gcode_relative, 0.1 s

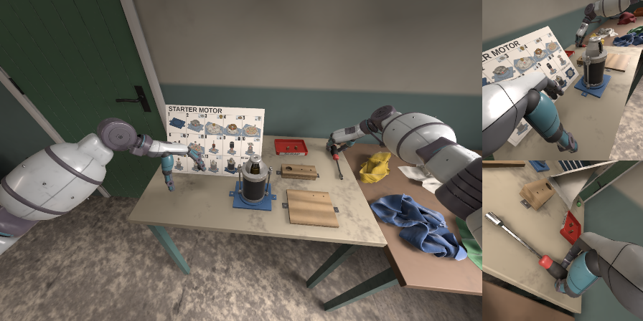R 955 -405 26, 33 -5 -94, 11 99 -1, 15, tips 21 33 153, 23 82 154, 9 54 81. L 618 244 126, -18 -25 -95, -81 58 0, 111, tips 21 8 153, 34 -123 155, 9 -124 154. Base. Camera 206 8 610, 72 7 -69, 9 -100 0

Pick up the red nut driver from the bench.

T1 G91 G1 X-0.6 Y-0.1 Z3.0 A0.0 B0.2 C0.0 S0.0
T1 M100 (middle) 0.0 1.0 -0.7
T2 G91 G1 X0.0 Y0.0 Z0.0 A0.0 B0.0 C0.0 S110.9
